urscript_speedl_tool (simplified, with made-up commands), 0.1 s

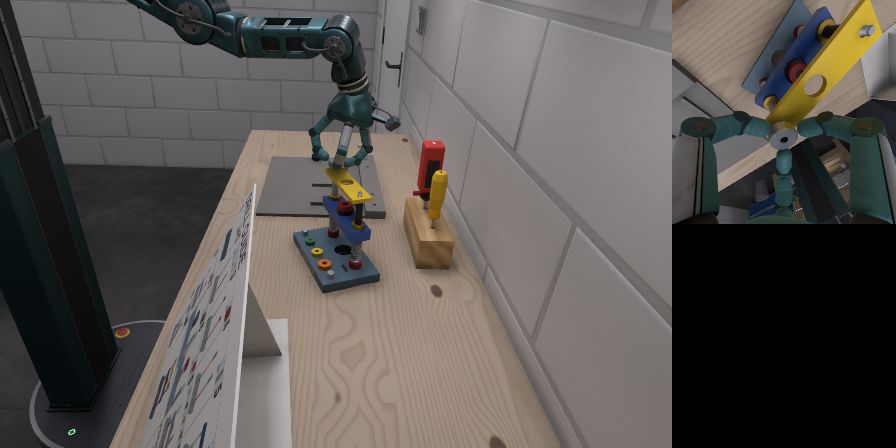R 10 360 849, -25 96 -15, -83 -30 -47, 35, tips 0 -27 136, 22 13 137, -22 13 136. Base. Camera 547, 2 51 86, 100 -4 0

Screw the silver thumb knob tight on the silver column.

speedl(in_tool([0.010, -0.002, 0.007, -0.03, 0.65, -2.04]), a=5)
rq_move(185)
set_thumb([0.000, 0.000, 0.000])
set_index([0.000, 0.000, 0.000])
set_middle([0.000, 0.000, 0.000])
set_base([0.000, 0.000, 0.00])
